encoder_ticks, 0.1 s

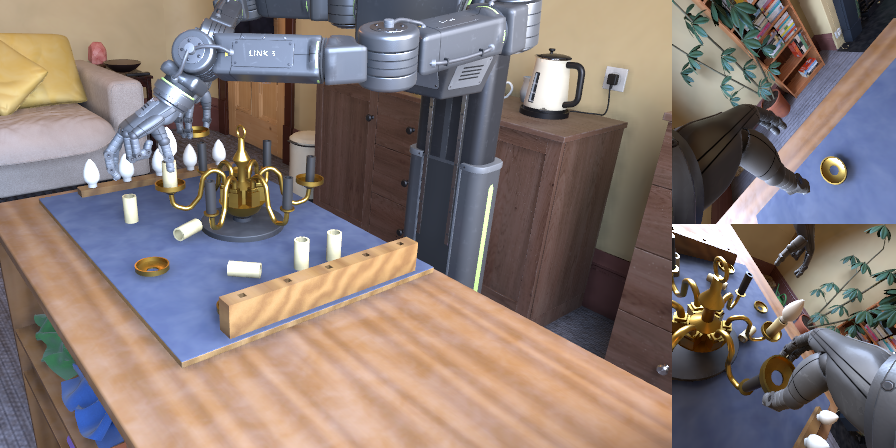R joints 87 82 -102 127 60 -45 35, 445 -273 183, 0 2 -100, 93 37 1, 51, tips 13 8 105, 20 71 106, 5 71 105, -9 35 48, -18 34 43. L joints 82 1 -85 52 57 -59 41, 674 -58 199, 0 1 -100, -96 28 0, 73, tips 12 3 104, 20 -82 105, 5 -82 105, -8 -34 56, -18 -33 49. Torso joints 754. Base. Camera 1094 820 521, -64 -65 -40, -73 69 4
3036,2977,885,3498,2727,1536,2452,51,13,8,105,20,71,106,5,71,105,-9,35,48,-18,34,43,2976,2060,1075,2636,2694,1380,2518,73,12,3,104,20,-82,105,5,-82,105,-8,-34,56,-18,-33,49,754,0,0,2048

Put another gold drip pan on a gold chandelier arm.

3021,2976,880,3510,2700,1541,2476,36,13,19,104,19,67,106,5,63,104,-9,35,47,-18,34,43,2976,2060,1075,2637,2694,1380,2518,73,12,3,104,20,-82,105,5,-82,105,-9,-34,56,-18,-33,49,754,0,0,2048
